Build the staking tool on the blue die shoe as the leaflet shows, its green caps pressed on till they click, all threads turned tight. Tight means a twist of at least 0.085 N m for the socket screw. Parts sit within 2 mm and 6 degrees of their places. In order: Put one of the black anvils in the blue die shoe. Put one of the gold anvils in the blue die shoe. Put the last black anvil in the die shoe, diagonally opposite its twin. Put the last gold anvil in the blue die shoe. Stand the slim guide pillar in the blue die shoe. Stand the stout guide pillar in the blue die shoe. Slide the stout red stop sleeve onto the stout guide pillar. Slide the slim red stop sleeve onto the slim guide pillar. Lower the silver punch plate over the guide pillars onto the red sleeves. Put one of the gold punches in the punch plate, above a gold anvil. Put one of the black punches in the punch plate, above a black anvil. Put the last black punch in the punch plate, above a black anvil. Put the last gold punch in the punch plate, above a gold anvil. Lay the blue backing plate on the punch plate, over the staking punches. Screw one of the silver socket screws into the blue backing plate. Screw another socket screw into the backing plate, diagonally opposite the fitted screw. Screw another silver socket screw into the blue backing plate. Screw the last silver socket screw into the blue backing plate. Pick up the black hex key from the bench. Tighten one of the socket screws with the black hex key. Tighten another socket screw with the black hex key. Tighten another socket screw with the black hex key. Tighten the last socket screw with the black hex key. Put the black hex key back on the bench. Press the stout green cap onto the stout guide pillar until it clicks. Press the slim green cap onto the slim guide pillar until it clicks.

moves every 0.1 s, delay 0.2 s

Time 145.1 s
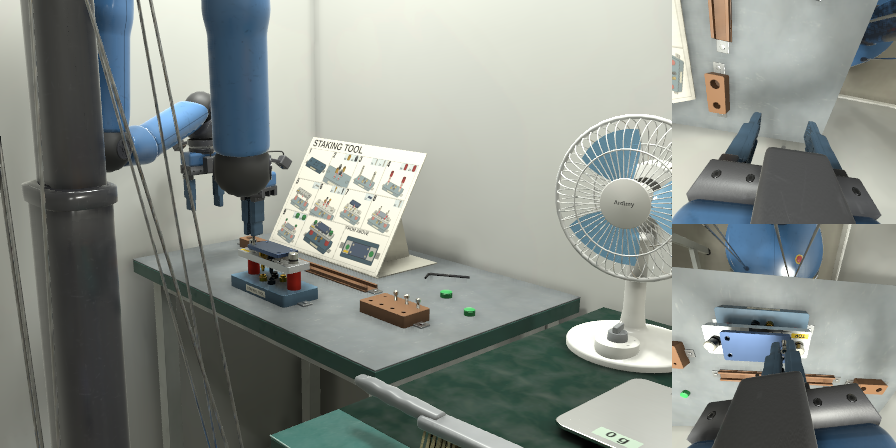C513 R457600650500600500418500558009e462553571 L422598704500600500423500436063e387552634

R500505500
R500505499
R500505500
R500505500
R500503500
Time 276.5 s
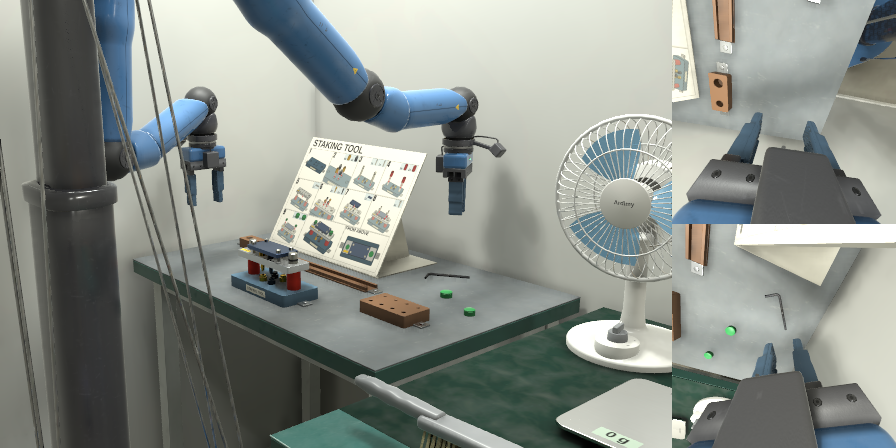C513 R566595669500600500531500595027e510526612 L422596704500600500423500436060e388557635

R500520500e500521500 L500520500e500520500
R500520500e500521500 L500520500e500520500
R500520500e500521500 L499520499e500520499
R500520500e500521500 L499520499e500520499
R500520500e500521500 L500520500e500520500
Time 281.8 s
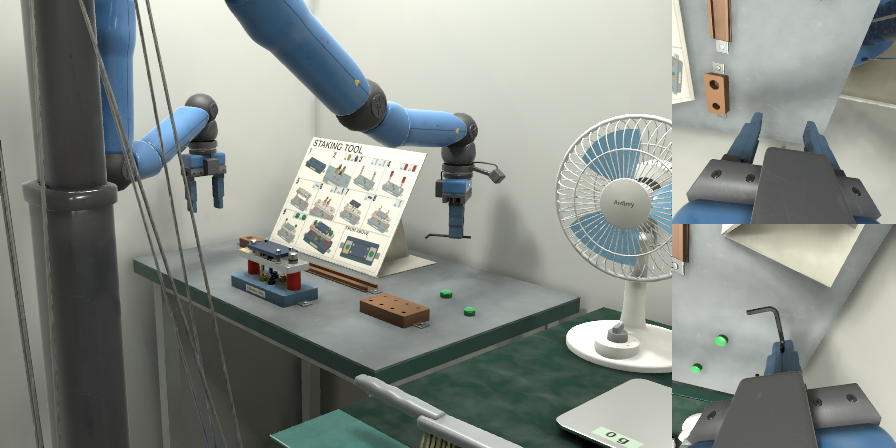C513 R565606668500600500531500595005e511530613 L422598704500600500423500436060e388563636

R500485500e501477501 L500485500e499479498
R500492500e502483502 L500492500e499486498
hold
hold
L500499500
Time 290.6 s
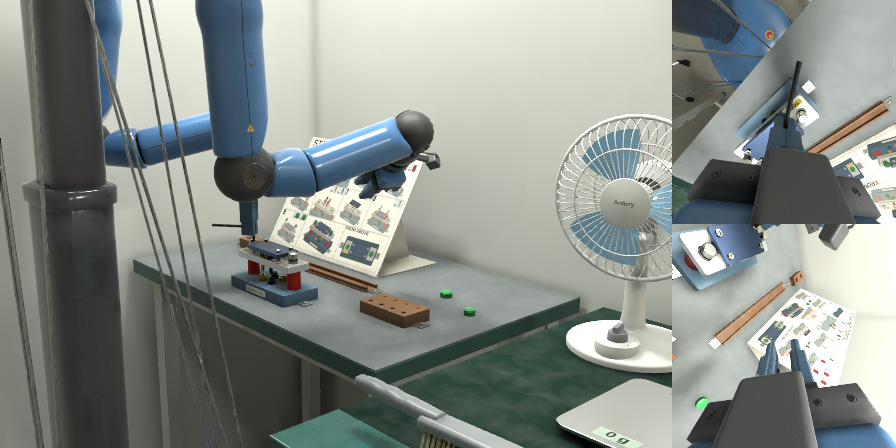C513 R514575642465557574475418552021e463553563 L454601650501600500527500596004e375551643

L501502502500540501500
L502502503500547500500
L503502502500547500500
L503502502500547500500
L503502501500548500500
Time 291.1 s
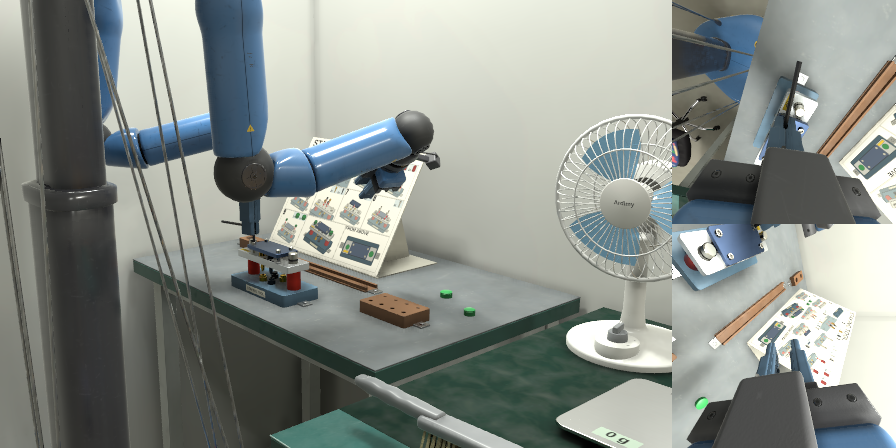C513 R514575642465557574475418552021e463553563 L455601651500600500568500574004e376551643

L503502501500548500500
L503502500500547500500
L503502499500547500500
L503502499500548500500
L503502498500547500500
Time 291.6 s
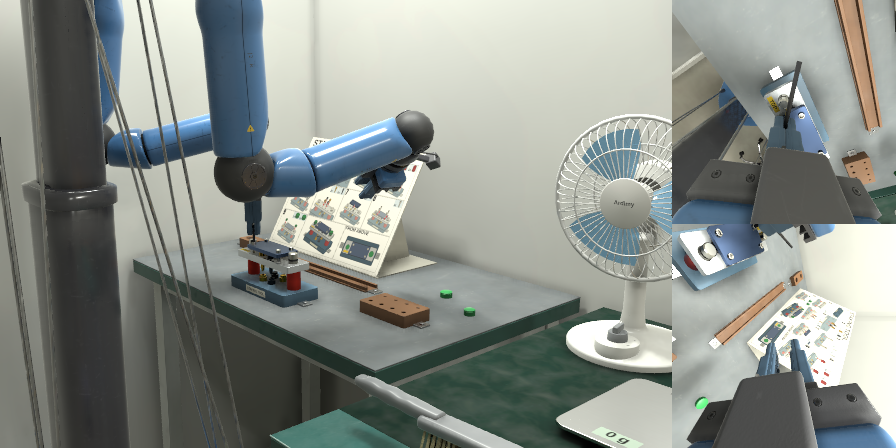C513 R514575642465557574475418552021e463553563 L457601652500600500600500494004e378552643

L503502498500547500500
L502502497500548500500
L502502497500548500500
L501502497500547500500
L501502496500547500500
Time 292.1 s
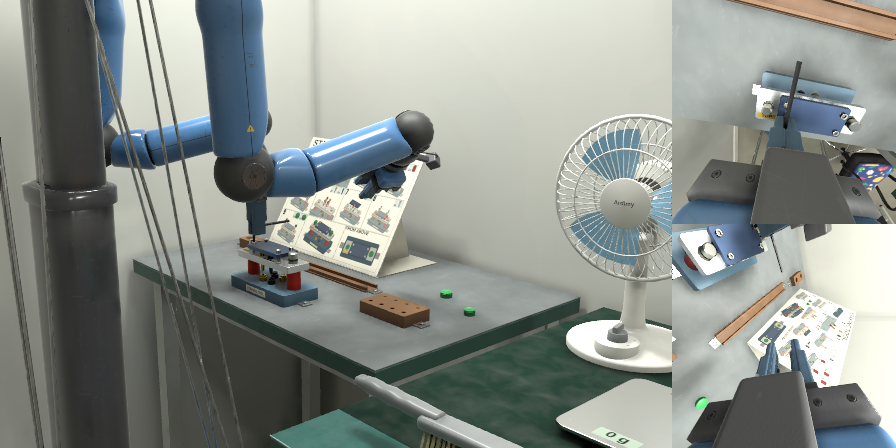C513 R514575642465557574475418552021e463553563 L458601651500600500557500418004e379552643

L500500496501547500500
L499500496500547500500
L499500497500547500500
L498500497500547500500
L498500497500547500500
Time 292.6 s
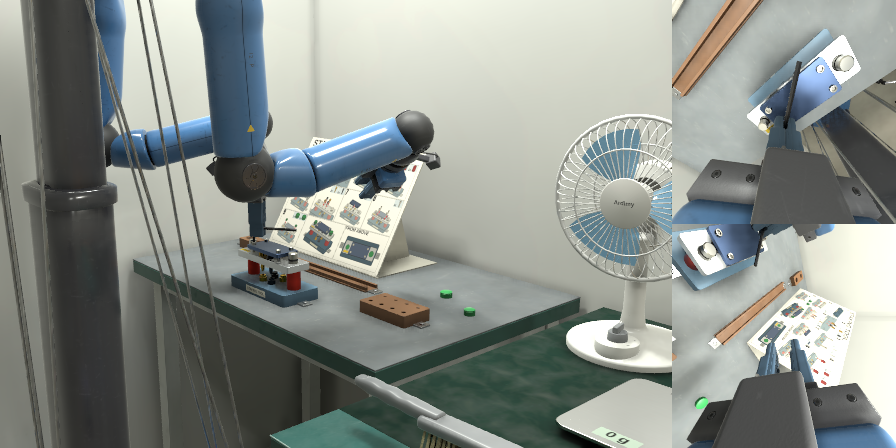C513 R514575642465557574475418552021e463553563 L459601649500600500471500404004e380552644

L497500498500545500500
R500500500 L498500499500534500500
L499500499500522500500
L499500499500517500500
L499500499500517500500
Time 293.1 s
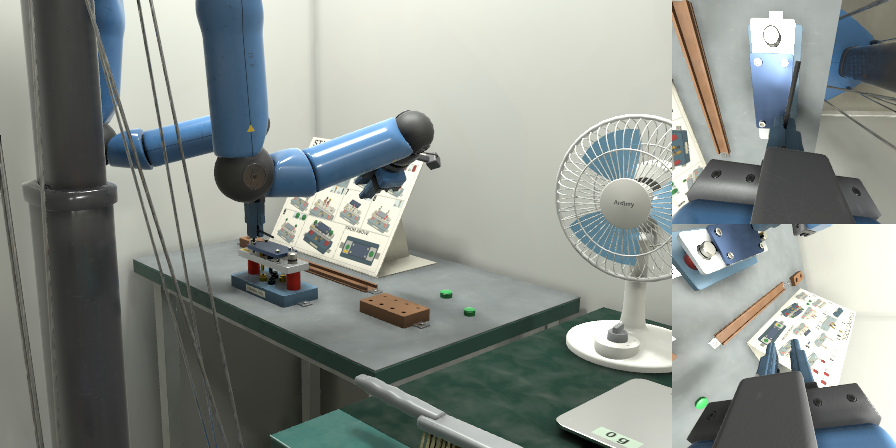C513 R514575642465557574475418552021e463553563 L458601648500600500411500454004e378552644

L499500500501517500500
L499500500501516500500
L500500500500500500500
hold
hold
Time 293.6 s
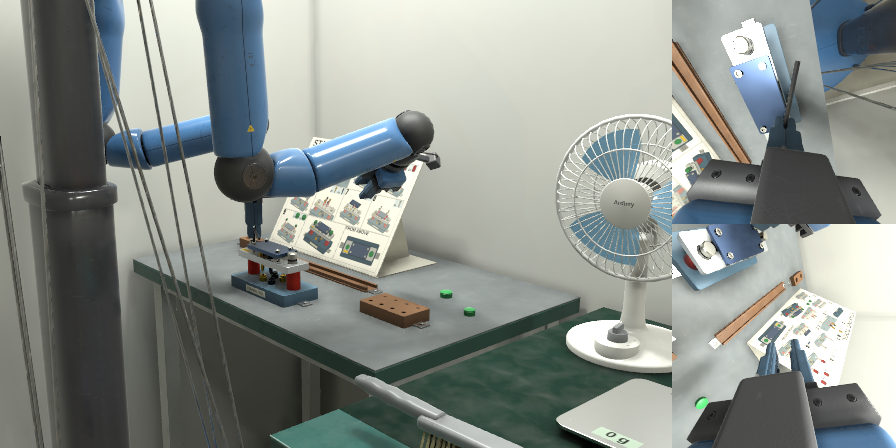C513 R514575642465557574475418552021e463553563 L457601648500600500402500480004e378552644

hold
hold
L500500500500502500500
L499500500500512500500
L498500500500520500500
L499500500500515500500
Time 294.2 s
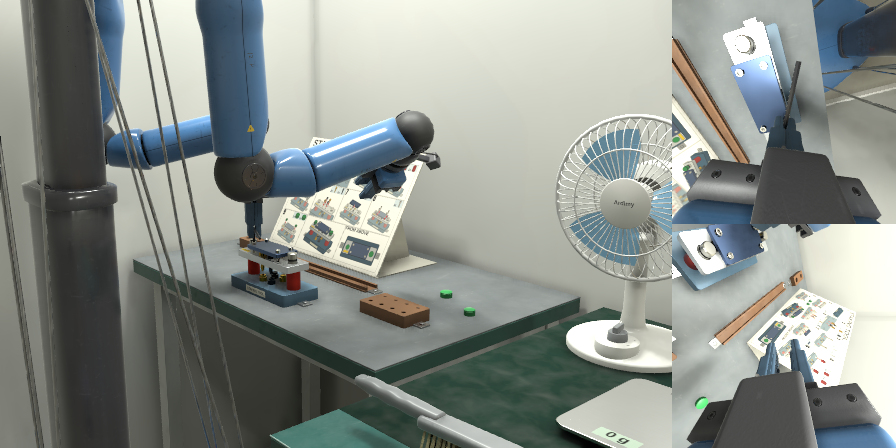C513 R514575642465557574475418552021e463553563 L457601648500600500402500478004e378552644

L499501500500507500500
L500500500500499500500
hold
hold
hold
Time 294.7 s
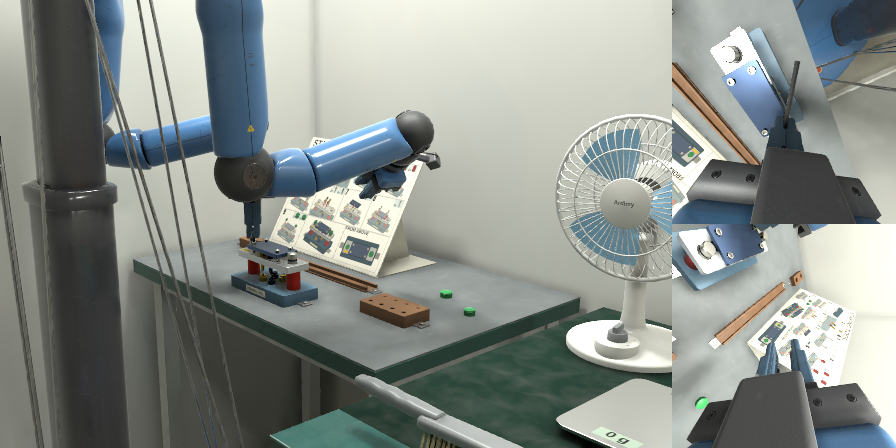C513 R514575642465557574475418552021e463553563 L457601648500600499400500496004e377552644

hold
L500500500500495500500
L501499500501490500500
L500498500501491500500
L500497500500495500500
L500496500500499500500
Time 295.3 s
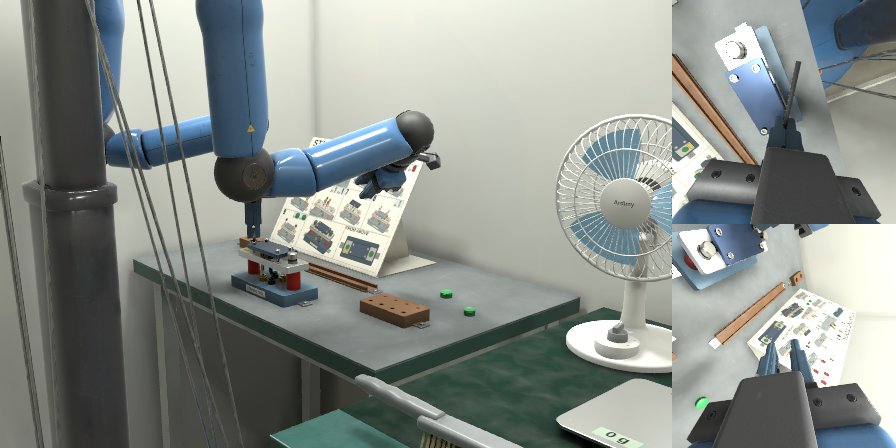C513 R514575642465557574475418552021e463553563 L457601648500600500401500487004e378552644

L500495500500503500500
hold
hold
hold
L502497499500477500500
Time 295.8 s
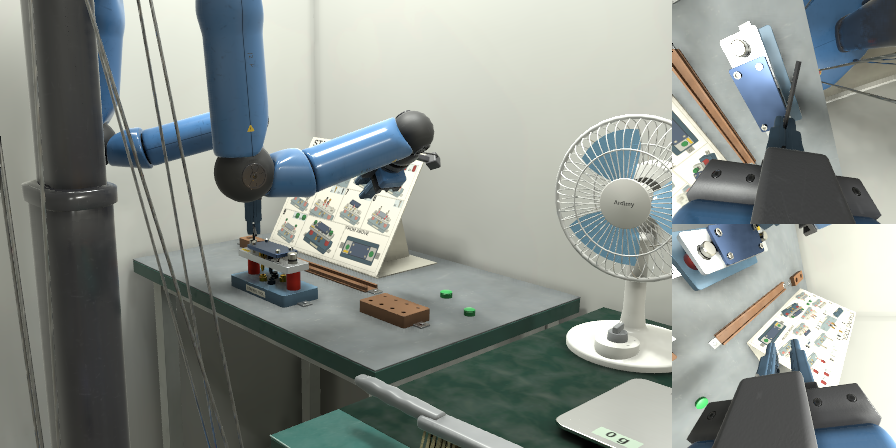C513 R514575642465557574475418552021e463553563 L457599648500600500401500485004e378552644

L504495499500454500500
L506495498500447500500
L506497496499447500500
L506498494499446500500
L507497494500446500500
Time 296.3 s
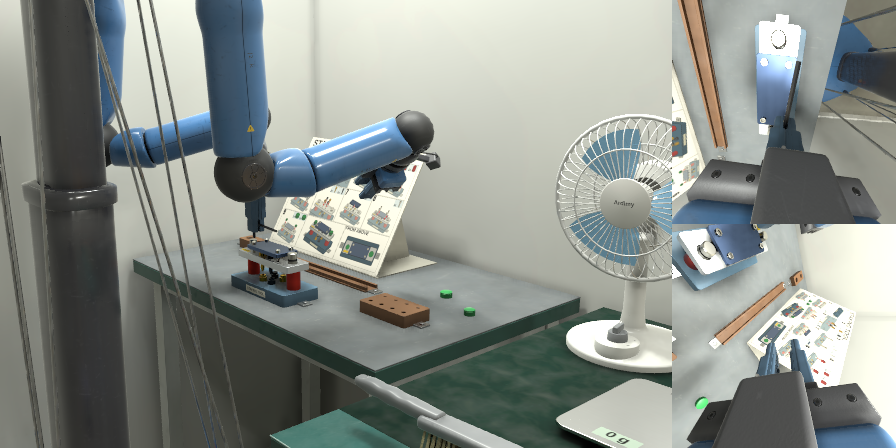C513 R514575642465557574475418552021e463553563 L458598647500600500417500444004e380552644

L507497493500447500500
L506497492499446500500
L505497491499446500500
L505498490500446500500
L504498489500446500500
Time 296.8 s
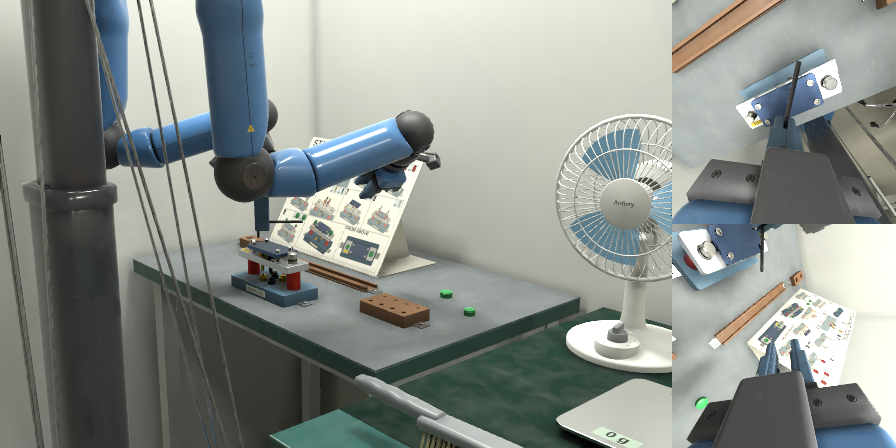C513 R514575642465557574475418552021e463553563 L462596644500600500515500401004e383553645

L504498489499446500500
L503499489499446500500
L502499489500446500500
L502499489500446500500
L502499489499446500500
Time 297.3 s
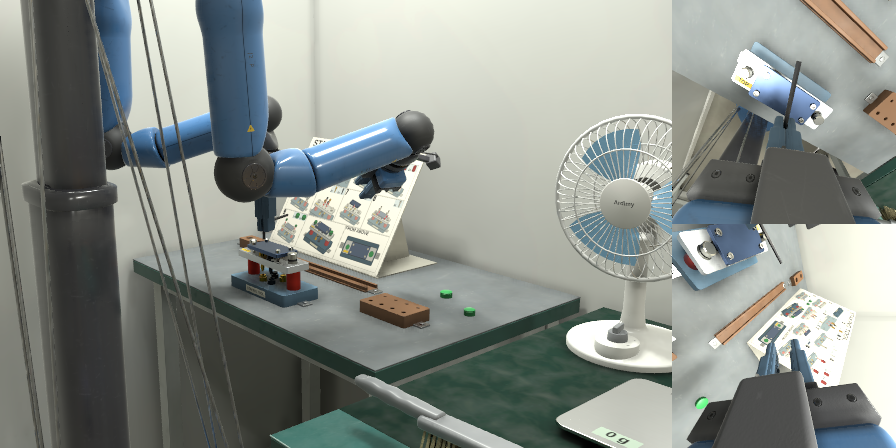C513 R514575642465557574475418552021e463553563 L464596638500600500588500453004e386553645

L501500490499446500500
L500501491500447500500
L499501493500446500500
L499500494500450500500
L499500497500469500500
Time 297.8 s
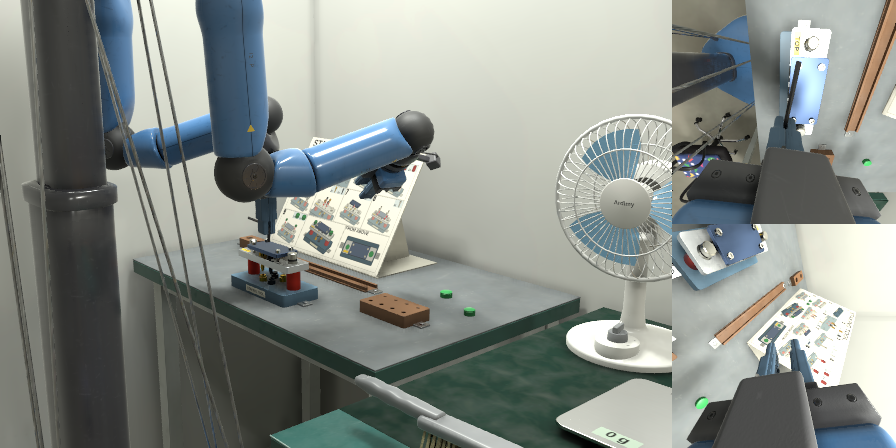C513 R514575642465557574475418552021e463553563 L465596632500600500581500559004e388553646

L500500499500489500500
hold
hold
hold
L504503504
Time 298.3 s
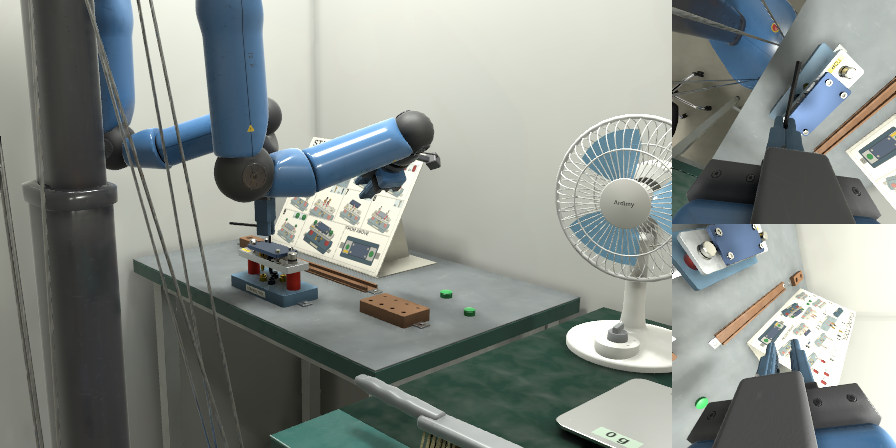C513 R514575642465557574475418552021e463553563 L465596630500600500543500590004e388553646

L507507508500500501500
L508509508
L507509506
L504508503
L501506501500501500500
